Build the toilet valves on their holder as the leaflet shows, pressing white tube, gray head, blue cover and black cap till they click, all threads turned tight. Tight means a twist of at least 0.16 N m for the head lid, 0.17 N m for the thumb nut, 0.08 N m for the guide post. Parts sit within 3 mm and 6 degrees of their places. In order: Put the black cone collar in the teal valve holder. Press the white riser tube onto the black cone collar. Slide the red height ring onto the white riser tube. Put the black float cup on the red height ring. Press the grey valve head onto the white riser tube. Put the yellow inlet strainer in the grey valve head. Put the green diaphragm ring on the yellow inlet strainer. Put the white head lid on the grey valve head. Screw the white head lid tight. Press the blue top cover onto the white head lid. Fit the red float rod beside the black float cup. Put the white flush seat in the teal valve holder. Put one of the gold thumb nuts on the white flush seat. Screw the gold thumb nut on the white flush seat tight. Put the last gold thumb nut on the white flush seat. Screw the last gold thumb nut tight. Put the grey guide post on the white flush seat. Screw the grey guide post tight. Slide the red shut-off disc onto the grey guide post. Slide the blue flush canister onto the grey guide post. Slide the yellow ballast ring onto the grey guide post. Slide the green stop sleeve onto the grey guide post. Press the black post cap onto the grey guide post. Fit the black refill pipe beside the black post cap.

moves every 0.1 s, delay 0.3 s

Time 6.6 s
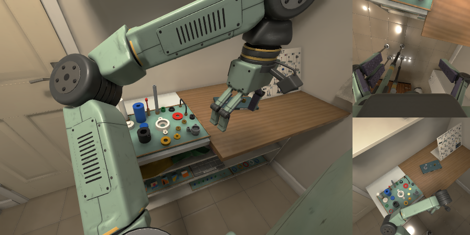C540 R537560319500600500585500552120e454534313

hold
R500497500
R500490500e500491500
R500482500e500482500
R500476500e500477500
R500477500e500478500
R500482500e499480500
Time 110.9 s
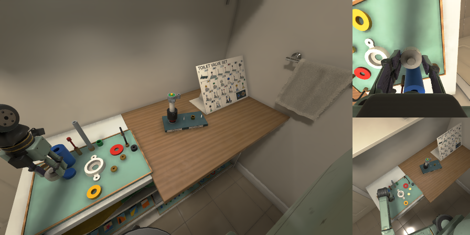C540 R391614312499600501404499471049e404559222

R549483519500479499500e501483521
R548484525500478499500e496493530
R544484530500477499500e497493537
R541484533500476499500e498494542
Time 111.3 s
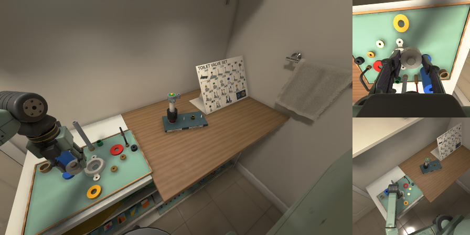C540 R412607316499600500415499447049e405551226

R537483536501476500500e500494546
R535483538501476500500e501497549
R533484541500475500500e504497552
R531484542500475500500e510493551
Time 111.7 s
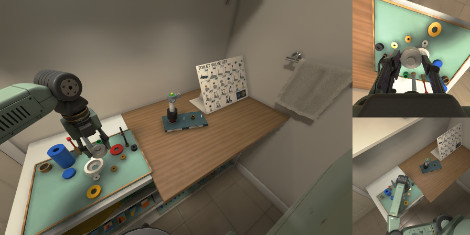C540 R430600330499600500437500422049e404548243

R530484543501476500500e512497551
R530483545501476500500e516495551
R529484545501476500500e521489548
R528484544501477500500e524492547
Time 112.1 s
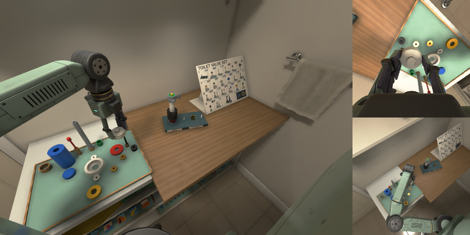C540 R443593347499600500468500405049e408546265

R529483543501478500500e525499547
R530484543501478500500e529498546
R532484543501478501500
R533483541501479501500
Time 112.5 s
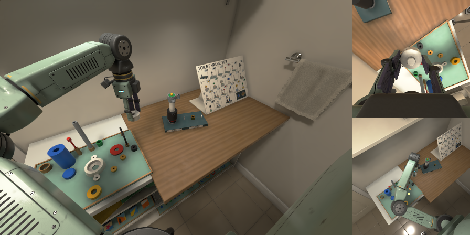C540 R455586365500600500501500400049e417544286

R535483538501480500500
R538484536501481500500
R541485533501482500500
R543486529501484500500
